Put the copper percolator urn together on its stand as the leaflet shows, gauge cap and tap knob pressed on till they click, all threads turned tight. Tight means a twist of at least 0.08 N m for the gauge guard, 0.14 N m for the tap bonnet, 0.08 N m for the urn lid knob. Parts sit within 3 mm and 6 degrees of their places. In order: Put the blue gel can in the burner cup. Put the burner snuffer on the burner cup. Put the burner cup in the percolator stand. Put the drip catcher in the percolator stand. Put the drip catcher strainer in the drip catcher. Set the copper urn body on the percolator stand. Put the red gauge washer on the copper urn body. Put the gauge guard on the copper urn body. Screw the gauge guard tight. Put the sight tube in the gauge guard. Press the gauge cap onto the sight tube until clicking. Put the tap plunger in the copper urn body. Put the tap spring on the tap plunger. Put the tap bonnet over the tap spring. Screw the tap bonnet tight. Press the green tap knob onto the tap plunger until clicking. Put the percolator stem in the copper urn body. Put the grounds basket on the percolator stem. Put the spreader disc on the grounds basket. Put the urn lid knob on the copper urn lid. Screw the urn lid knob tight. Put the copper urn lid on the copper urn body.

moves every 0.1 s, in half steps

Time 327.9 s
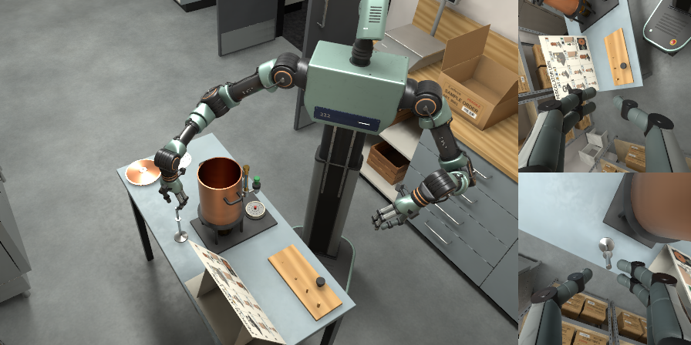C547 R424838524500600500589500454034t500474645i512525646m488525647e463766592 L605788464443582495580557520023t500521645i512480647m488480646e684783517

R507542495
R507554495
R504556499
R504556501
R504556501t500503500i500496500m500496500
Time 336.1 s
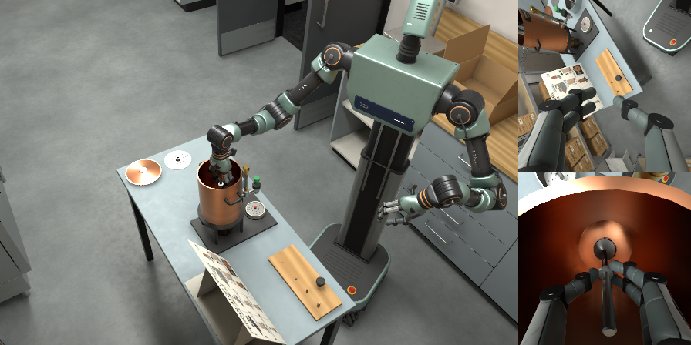C547 R469821536498600498580501440014t500484645i512515646m488515647e524781593 L610788470444582514582557492023t500521645i512480647m488480646e702783494

hold
R500498500
R500504498
R497512494496502499500
R497514494
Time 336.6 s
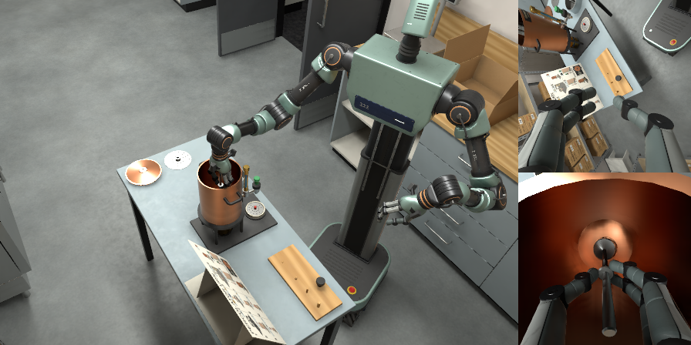C547 R468822535498600497579500439014t500484645i512515646m488515647e524781593 L610788470444582514582557492023t500521645i512480647m488480646e702783494

hold
R502498502498500500500
hold
hold
R500502502
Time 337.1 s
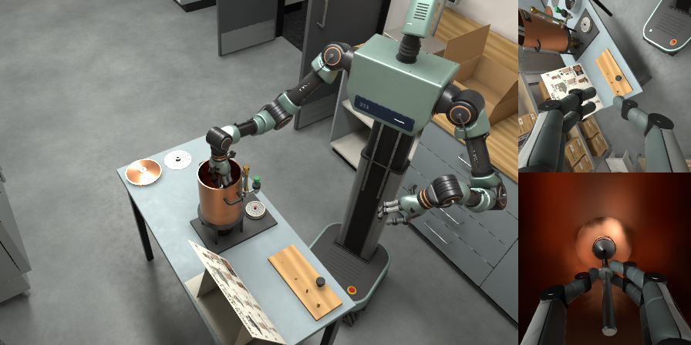C547 R468823534498600496579499439014t500484645i512515646m488515647e524781593 L610788470444582514582557492023t500521645i512480647m488480646e702783494

R500506502
R502508502
R503508504
R503504504498498500500
hold
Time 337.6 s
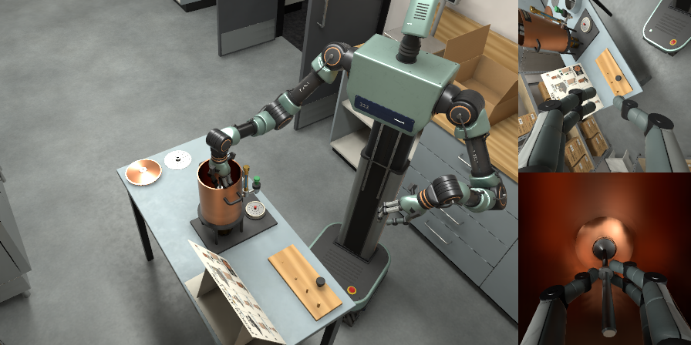C547 R468826535498600495579498439014t500484645i512515646m488515647e525781593 L610788470444582514582557492023t500521645i512480647m488480646e702783494

R502498502500500500500
hold
Rt500508497i500495499m500494498
Rt500503499i500498499m500498499
Rt500499500i500501500m500501500
Rt500498500i500502500m500502500
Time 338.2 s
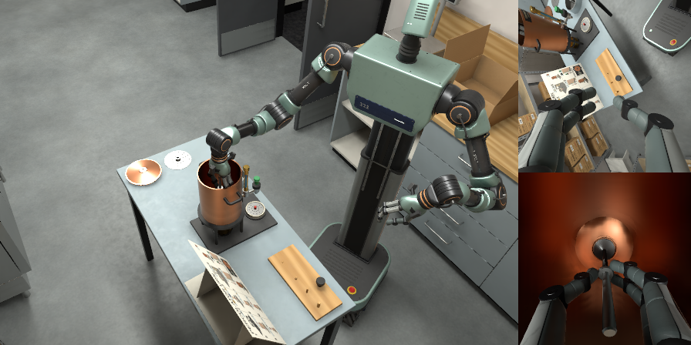C547 R468825535498600495579498439017t500482645i512516646m488516647e525781593 L610788470444582514582557492023t500521645i512480647m488480646e702783494

Rt500497500i500503500m500503500
Rt500496500i500504500m500504500
Rt500493500i500506500m500507500
Rt500496500m500505500
hold
hold
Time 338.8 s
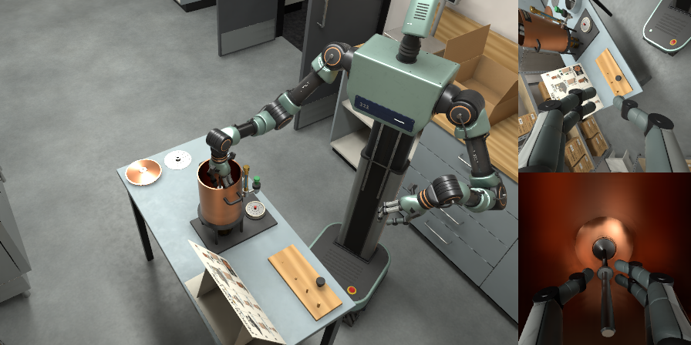C547 R468826535498600495579498439030t500476645i512523647m488523647e525781593 L610788470444582514582557492023t500521645i512480647m488480646e702783494

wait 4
R502494502
R502470502
R500442502
R500416502494500503500
R503402504489500508500
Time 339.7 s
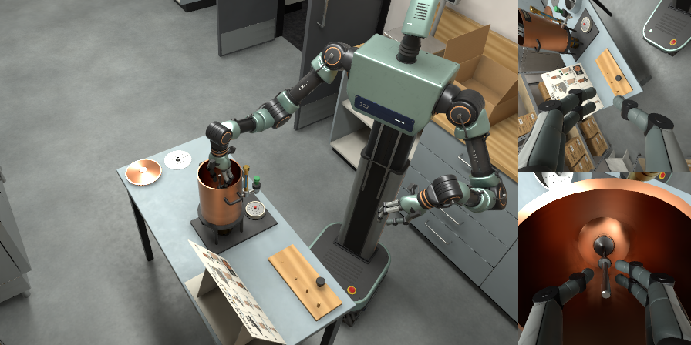C547 R468815534497600494579498439030t500476645i512523647m488523647e522779594 L610788470444582514582557492023t500521645i512480647m488480646e702783494

R503410504489500508500
R503434504491500505500
R502464502494500503500
R502488502
hold
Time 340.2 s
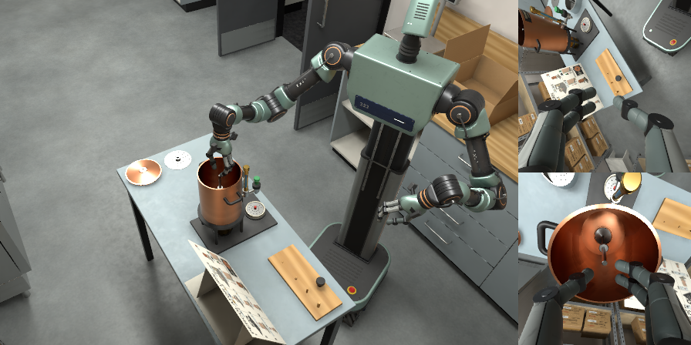C547 R468800535493599487579498439030t500476645i512523647m488523647e518776598 L610788470444582514582557492023t500521645i512480647m488480646e702783494

hold
hold
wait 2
R503498504
hold
hold
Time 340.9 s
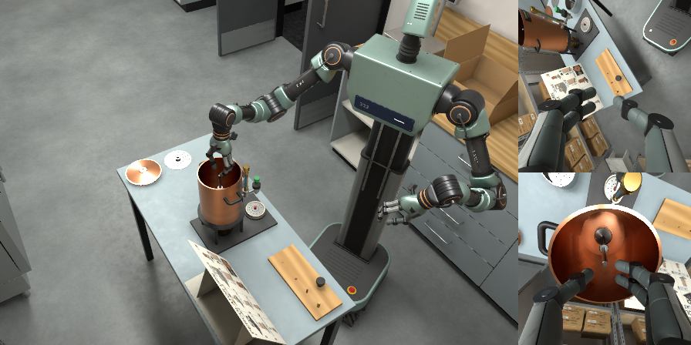C547 R468801535493599487579498439030t500476645i512523647m488523647e518776599 L610788470444582514582557492023t500521645i512480647m488480646e702783494

hold
R500490528498502500500
R498480561498504498500
R499476591501508496500
R499480609505510493500
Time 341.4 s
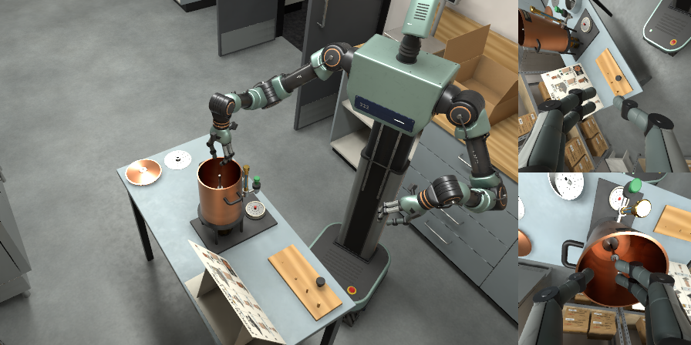C547 R468798546493599487577497437030t500476645i512523647m488523647e515771613 L610788470444582514582557492023t500521645i512480647m488480646e702783493

R498498613509510493500
R499522607511512490500
R503554592511512490500
R507580578509512493500
R509596563507512495500
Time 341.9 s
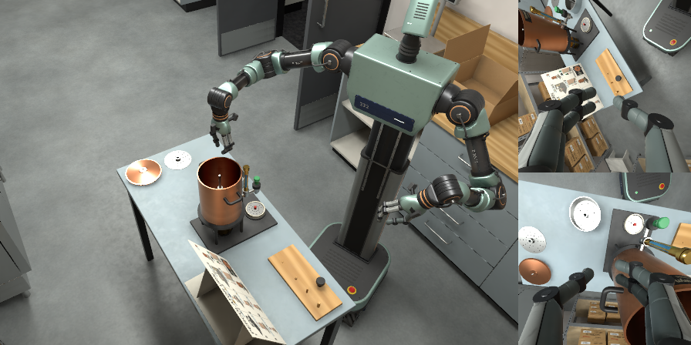C547 R468810574500600497569498428030t500476645i512523647m488523647e513754640 L610788470444582514582557492023t500521645i512480647m488480646e702783494

R508600553506510497500
R509606549504510499500
R513606547502510500500
R515604548500508500500
R515602550500508502500
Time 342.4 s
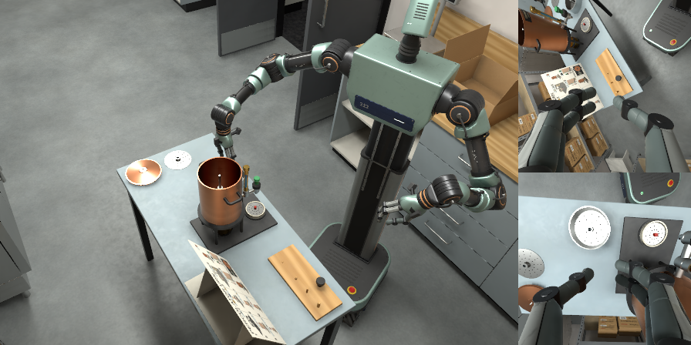C547 R470839587501600500562499422030t500476645i512523647m488523647e520761645 L610788470444582514582557492023t500521645i512480647m488480646e701783493

R516602554500510502500
R518602554500510502500
R518600554500510502500
R517596550500508502500
R514578542500506502500
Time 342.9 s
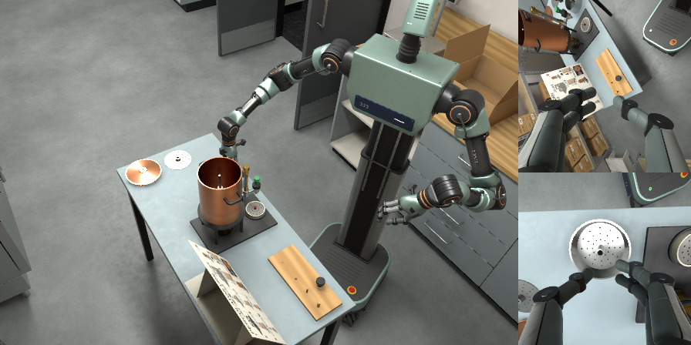C547 R474867601501600500556499417030t500476645i512523647m488523647e530772645 L610788470444582514582557492023t500521645i512480647m488480646e701783494

R510556531500504502500
R506528515
R503506506500502500500
hold
hold
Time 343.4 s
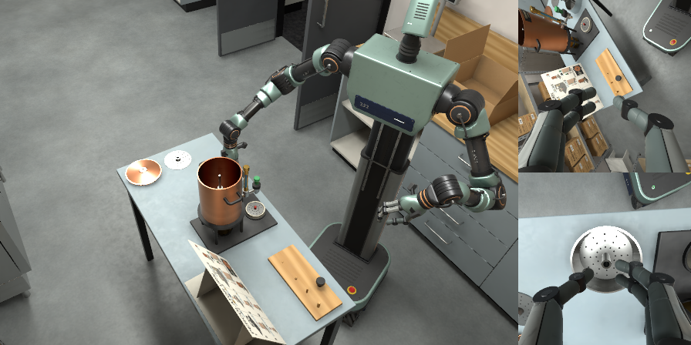C547 R475872605500600500554499416030t500476645i512523647m488523647e533775644 L610788470444582514582557492023t500521645i512480647m488480646e701783494

R502498500
hold
R502510500
R502528500500500502500
R502542500t500502500i500499500m500498500
R502542500t500505499i500496499m500495499
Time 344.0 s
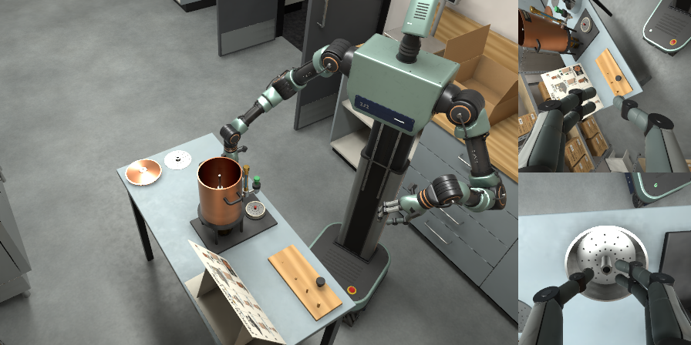C547 R475879604500600500554500416028t500477645i512522646m488522647e534779640 L610788470444582514582557492023t500521645i512480647m488480646e701783494

R502532498t500505500i500495500m500494500
R502516500t500505500m500495500
Rt500504500i500496500m500495500
Rt500504500i500496500m500495500
Rt500504500i500496500m500495500
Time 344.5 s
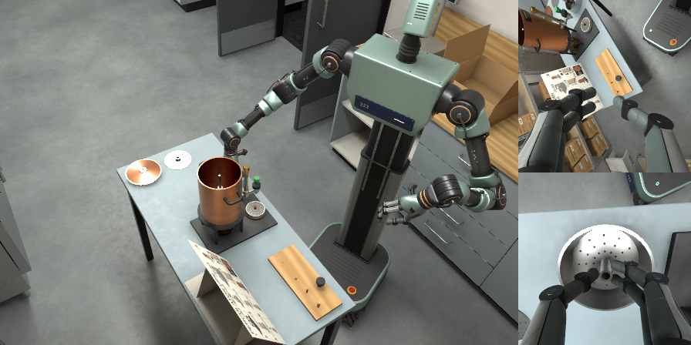C547 R475883604500600500554500416016t500483645i512517646m488515647e535782636 L610788470444582514582557492023t500521645i512480647m488480646e701783494

Rt500504500i500496500m500495500
Rt500504500i500496500m500495500
Rt500499500i500496500m500499500
Ri500496500m500500499
Rt500503499i500499500m500497499
Rt500508498i500498499m500494498
hold
Ri500497498m500494498
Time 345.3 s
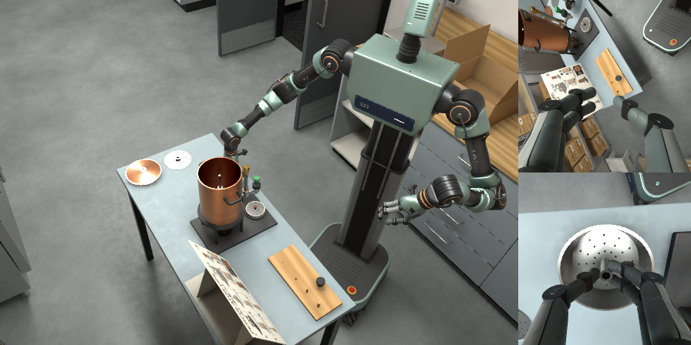C547 R475883604500600500554500416009t500486646i512512647m488512647e535782636 L610788470444582514582557492023t500521645i512480647m488480646e701783494

Rt500507497i500495498m500493498
Rt500508497
hold
Rm500493497
hold
hold
hold
R502498500
R502498498
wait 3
R502478502
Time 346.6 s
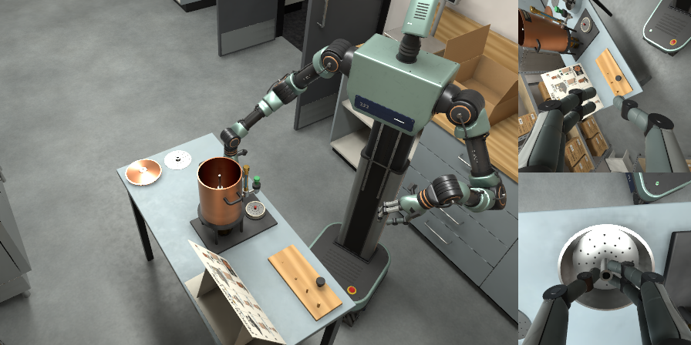C547 R475883604500600500554500416008t500486646i512512646m488511647e535782636 L610788470444582514582557492023t500521645i512480647m488480646e701783494

R504456497500498500500
R516444484500496500500i500495498
R531438465500492500500t500509496i500494497m500492497
R542438454500490500500t500510495i500493497
R545438445498490500500t500511495m500491497
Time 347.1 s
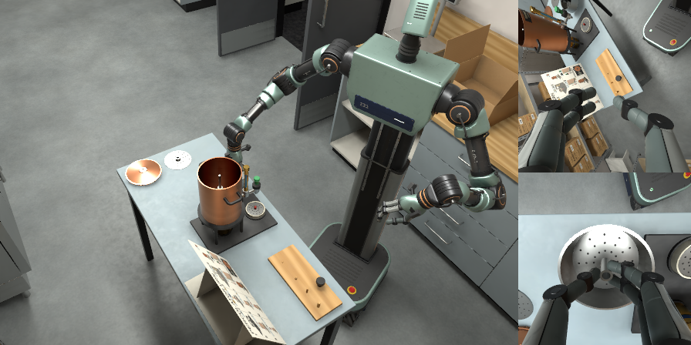C547 R479871599499600500558500418008t500487645i512512646m488511647e535776645 L610788470444582514582557492023t500521645i512480647m488480646e701783494

R548440441498490500500
R546444443498490500500t500510496
R538452454498492500500
R530464468
R516480484500498500500
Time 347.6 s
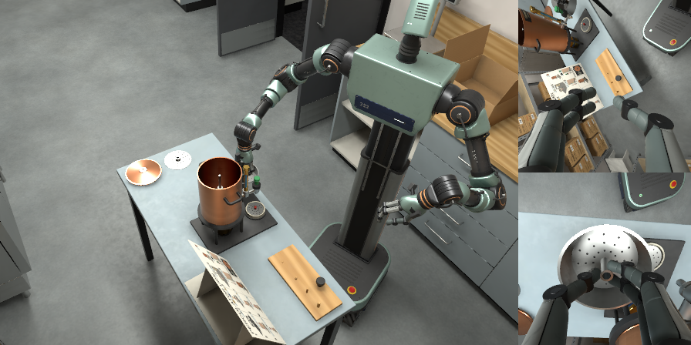C547 R491856584498600499564500423007t500487645i512512646m488511647e536775647 L610788470444582514582557492023t500521645i512480647m488480646e701783494

hold
hold
hold
hold
hold
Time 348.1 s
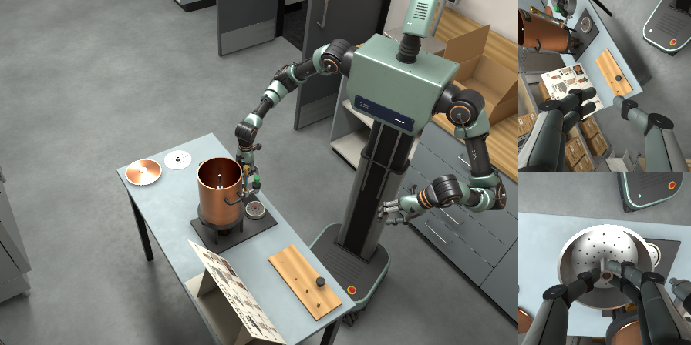C547 R492856583499600499564500423007t500487645i512512646m488511647e536775647 L610788470444582514582557492023t500521645i512480647m488480646e701783494

B498496502
B495490505
B492482508
B489474511
B486466513
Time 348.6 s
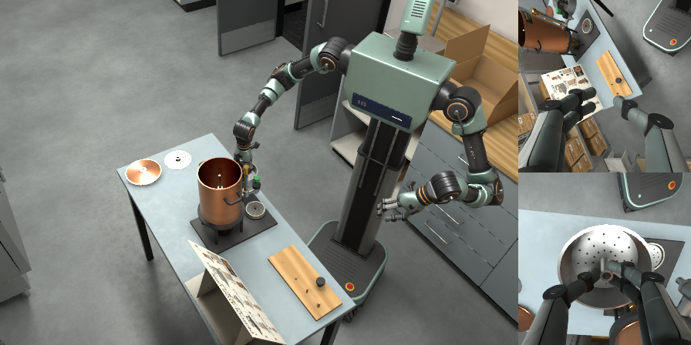C547 R488855586498600499566500425007t500487645i512512646m488511647e531775652 L609789476444582513582557494023t500521645i512480647m488480646e700783502

R497500507 B483460516
B481454519
B479449522
B478445523
B476441525
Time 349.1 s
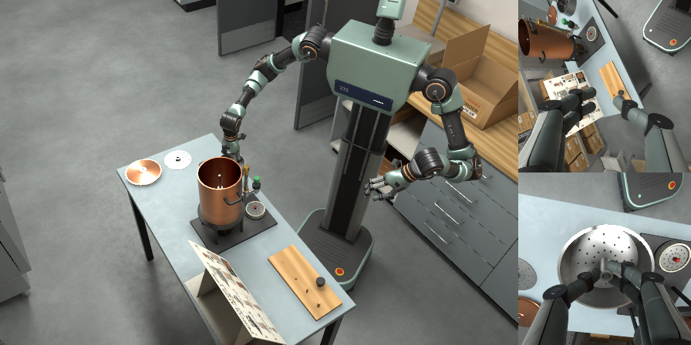C547 R474855599498600499571500430007t500487645i512512646m488511647e512775667 L602788498443582509582557500023t500521645i512480647m488480646e691783530

B474437526
B474436527
B473434528
B473433528
B474435527
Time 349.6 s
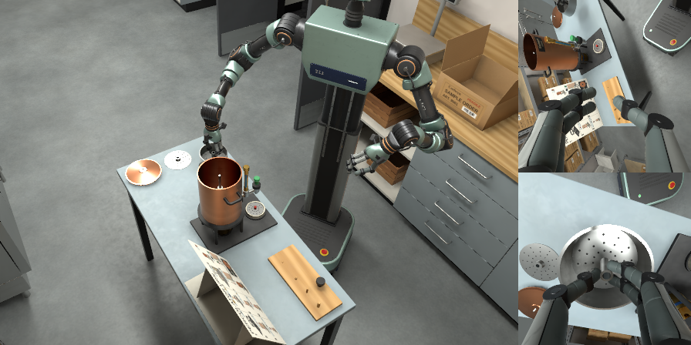C547 R452856615499600498578500438007t500487645i512512646m488511647e483776686 L590788528443582503582557509023t500521645i512480647m488480646e676783568

B474436527
B476441525
B477442524
B479447522
B480451520
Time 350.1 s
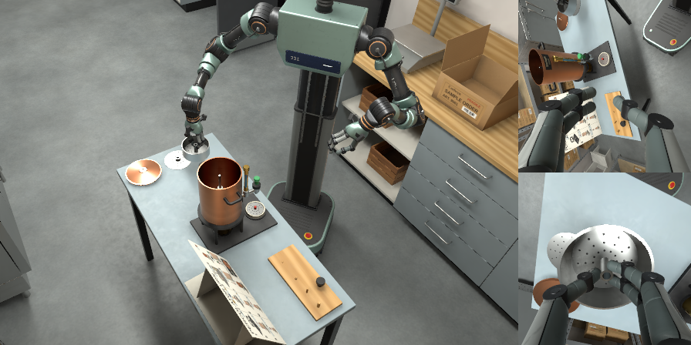C547 R431856627499600498584500445007t500487645i512512646m488511647e455776701 L576788553443582497581557516023t500521645i512480647m488480646e658783602

B482459517
B484464516
B487470513
B491477510
Rm500490496 B494486506
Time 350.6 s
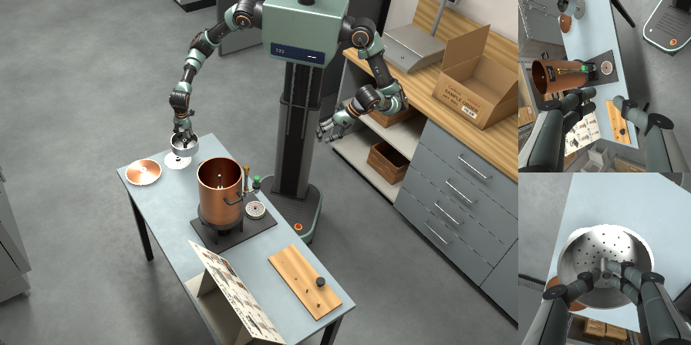C547 R419856633499600498587500450007t500487645i512512646m488511647e439776708 L568788568443582494580557521023t500521645i512480647m488480646e647783620

B497493503
hold
hold
hold
hold
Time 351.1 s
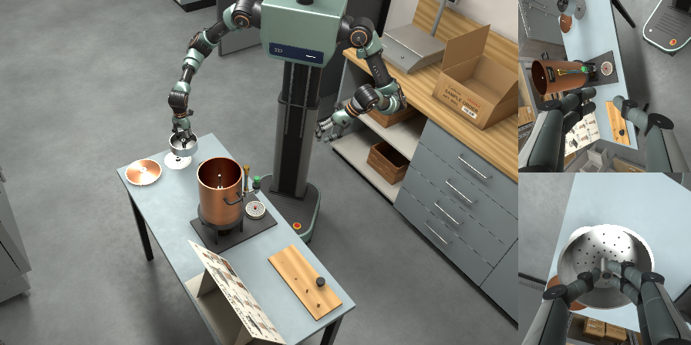C547 R418856633499600498587500450007t500487645i512512646m488511647e437776709 L568789568443582494579557521023t500521645i512480647m488480646e645783622

hold
R501478482498498500500
R506456455494496501500
R509438432494494499500
R511430424494492499500
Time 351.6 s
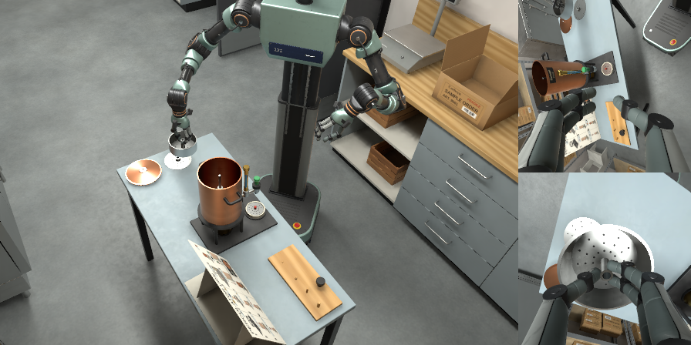C547 R418848625499600495588498453007t500487645i512512646m488511647e437777704 L567788569443582494580557521023t500521645i512480647m488480646e645783622

R511422418492492501500
R509424422492492501500
R511424424492492501500
R511424422492492501500
R511424420494492501500
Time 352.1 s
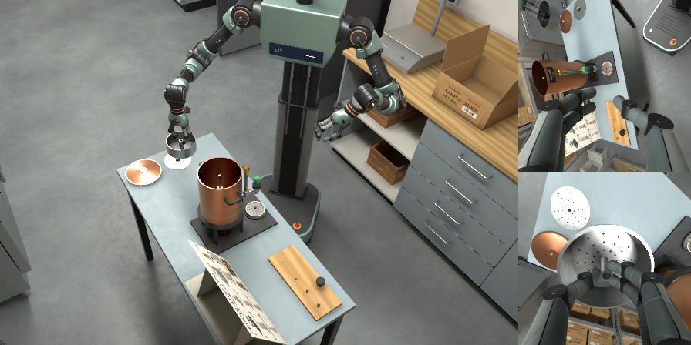C547 R421828603499599488591496460007t500487645i512512646m488511647e438782687 L567788569443582494579557521023t500521645i512480647m488480646e645783622

R511428420494492501500
R511426418492492499500
R509428420490492499500
R511426420488492502500
R513430421490494501500
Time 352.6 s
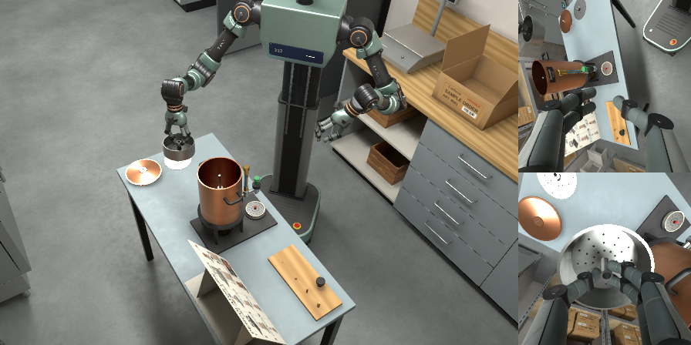C547 R423809580501598481594493467007t500487645i512512646m488511647e443783662 L567788568443582494579557521023t500521645i512480647m488480646e646783622

R517432419490494501500
R523434418490492503500
R531436419492492503500
R539438418492492503500
R550446422494492503500
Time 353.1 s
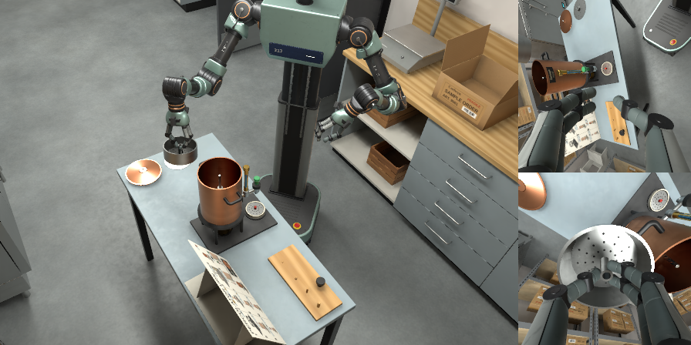C547 R430792557501596474596492474007t500487645i512512646m488511647e453776638 L567788568443582494579557521023t500521645i512480647m488480646e646783622

R562454427499492504500
R575464433503492506500
R586474439505492505500
R594490452509494505500
R598502462515494506500
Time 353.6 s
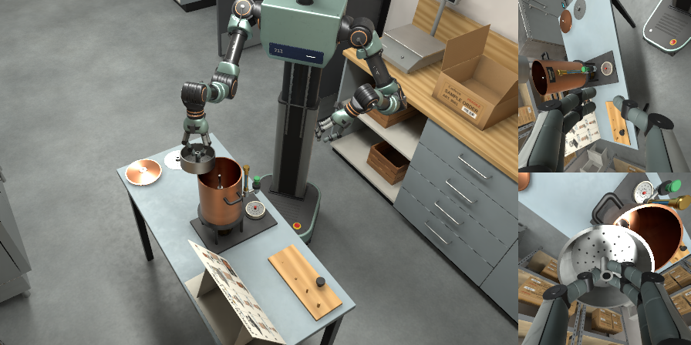C547 R448785540499597476598496481007t500487645i512512646m488511647e471767619 L567788568443582494579557521023t500521645i512480647m488480646e646783622

R594518477519492503500
R577530489522490501500
R548536495524494497500
R516532496520498495500
R500520498512500496500
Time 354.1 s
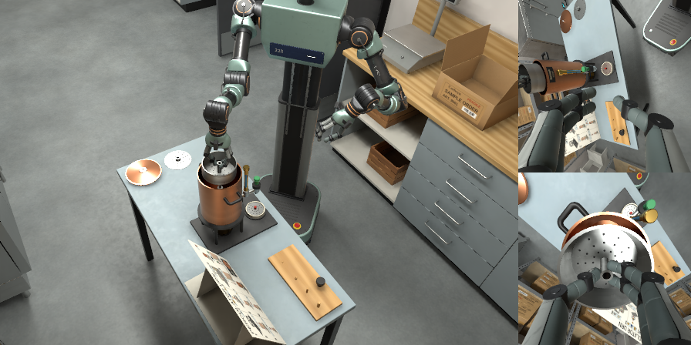C547 R468793535499600498599501487007t500487645i512512646m488511647e482757612 L568788568443582494579557521023t500521645i512480647m488480646e646783622

hold
hold
hold
hold
R499498504
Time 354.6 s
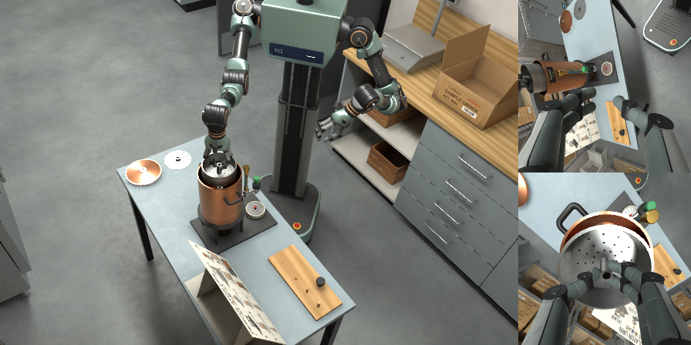C547 R468794534500600499599500487007t500487645i512512646m488511647e482756611 L568788568443582494579557521023t500521645i512480647m488480646e646783622

R497498505
R495498507
hold
hold
R501496504
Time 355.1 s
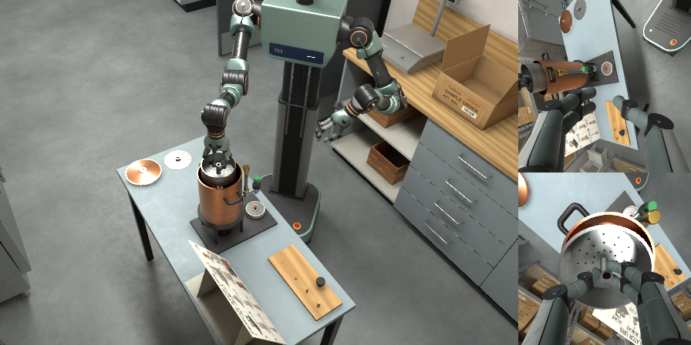C547 R467795535500600499599500487007t500487645i512512646m488511647e481757611 L567788568443582494579557521023t500521645i512480647m488480646e646783622

hold
R500500502
R502502502497500496500
R504504501495498495500t500509496m500489495
R500508502
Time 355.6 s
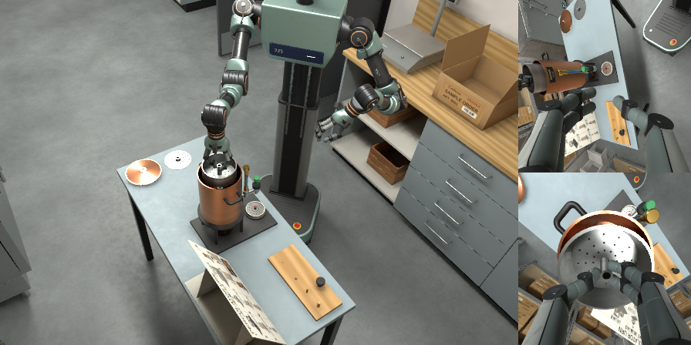C547 R468796534502600498599498488007t500487645i512512646m488511647e481758612 L568788568443582494579557521023t500521645i512480647m488480646e646783622

R500508502
R501508504
R501508504
R499506504
R499500504
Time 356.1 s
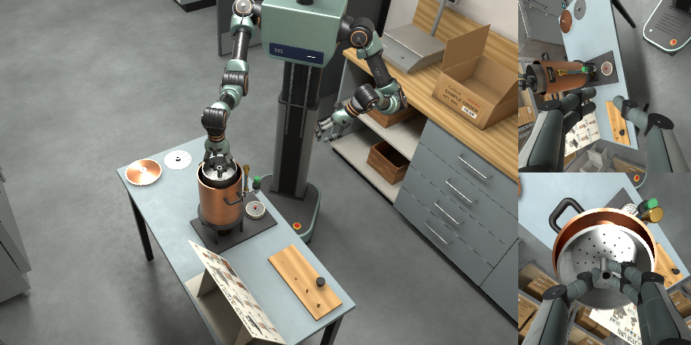C547 R468799534502600497599498488007t500487645i512512646m488511647e481759612 L568788568443582494579557521023t500521645i512480647m488480646e646783622

hold
hold
hold
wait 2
R500494502
hold
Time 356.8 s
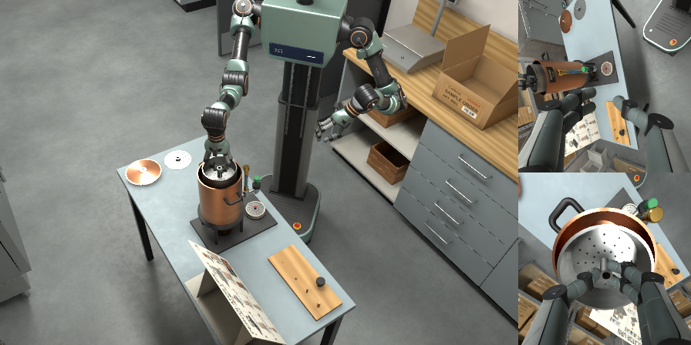C547 R468798534502600497599498488007t500487645i512512646m488511647e481759612 L568788568443582494579557521023t500521645i512480647m488480646e646783622

R501496504
hold
hold
R501506504
R501524504
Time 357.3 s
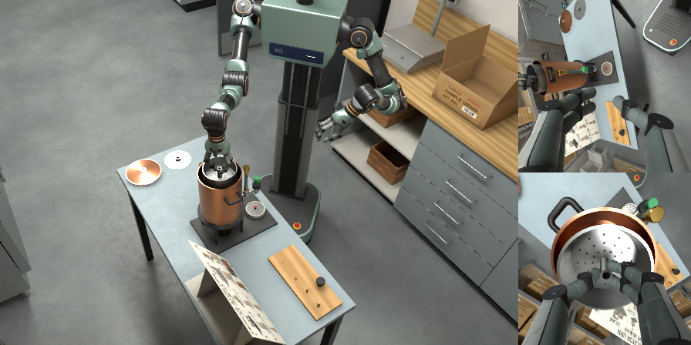C547 R468800534502600497599498488007t500487645i512512646m488511647e481759612 L568788568443582494579557521023t500521645i512480647m488480646e646783622

R499538504
R499542504
R499542504
R499538504500502500500
R499528504
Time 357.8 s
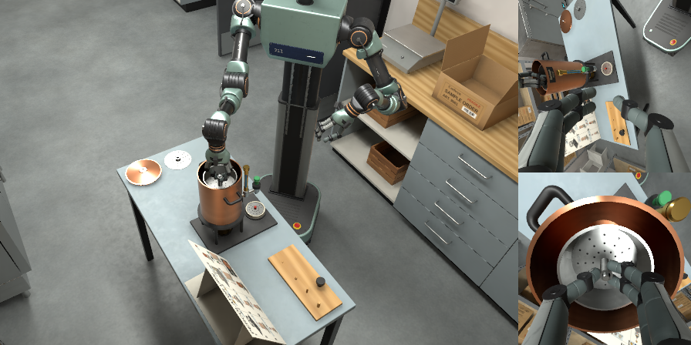C547 R468811534502600498599498487007t500487645i512512646m488511647e481761614 L568788568443582494579557521023t500521645i512480647m488480646e646783622

R501520504
R501510504
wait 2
Ri500494498m500491497
R499498504t500505498i500497499m500496498
Rt500499500i500501500m500501500
Rt500498500i500502500m500501500
Rt500497500i500503500m500503500
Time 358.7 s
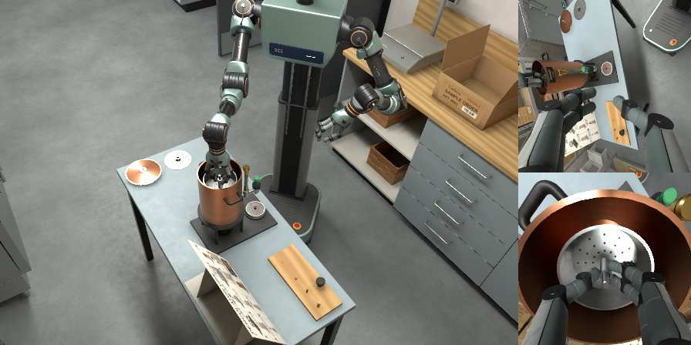C547 R468814534502600498599498487011t500484645i512513646m488512647e481762614 L568788568443582494579557521023t500521645i512480647m488480646e646783622

Rt500497500i500504500m500504500
Rt500493500i500507500m500509500
Rt500495500
Rt500496500
hold
hold
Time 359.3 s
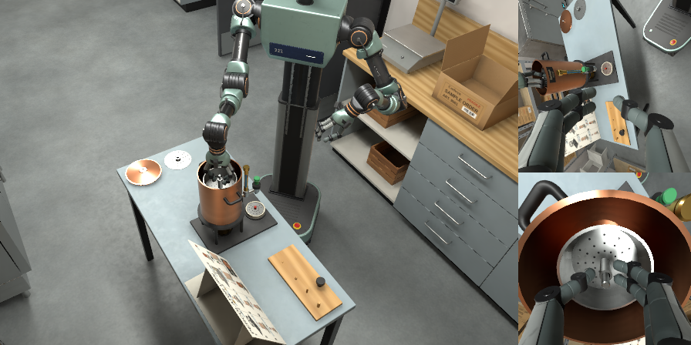C547 R468814534502600498599498487026t500478645i512520646m488521647e481762614 L568788568443582494579557521023t500521645i512480647m488480646e646783622

hold
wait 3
R501486504
R501468504
R498448502
R498436502
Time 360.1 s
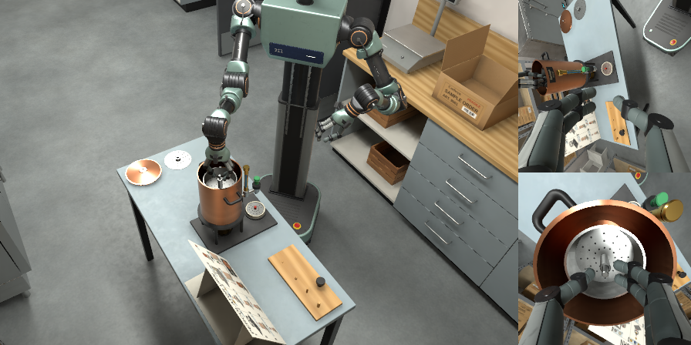C547 R468808534502600497599498487026t500478645i512520646m488521647e481761614 L568788568443582494579557521023t500521645i512480647m488480646e646783622

R501436504
R501450504
R499470504
R499486504
hold
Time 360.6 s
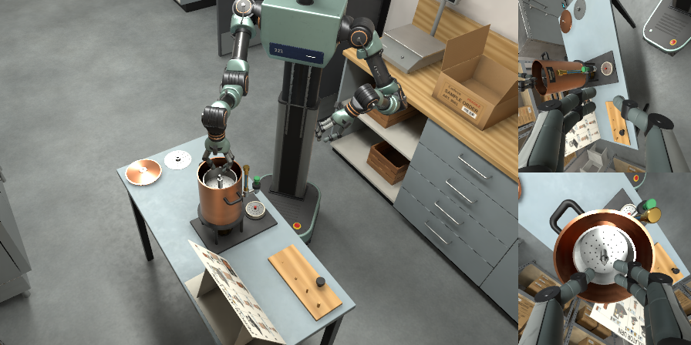C547 R468797534502600498599498487026t500478645i512520646m488521647e481758612 L568788568443582494579557521023t500521645i512480647m488480646e646783622

R498498502
hold
Rt500499500i500502501
R481496511498500498500t500494500i500507501m500506500
R455492523492502497500i500507500
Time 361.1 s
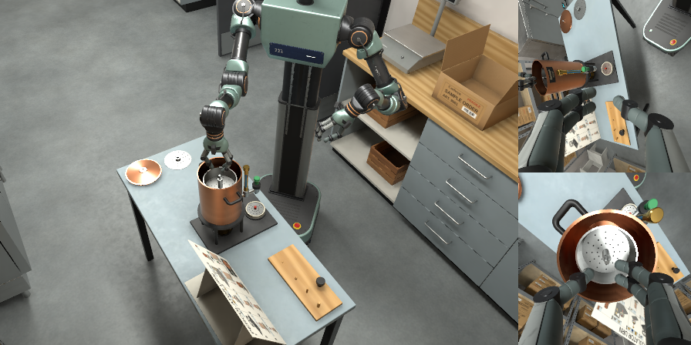C547 R466797535503600496599497487032t500475645i512524647m488524647e480759613 L568788568443582494579557521023t500521645i512480647m488480646e646783622

R426492537487506496500t500495500
R404496552485510496500
R394506563487510496500i500501500
R399518573490508497500
R412532579493508497500
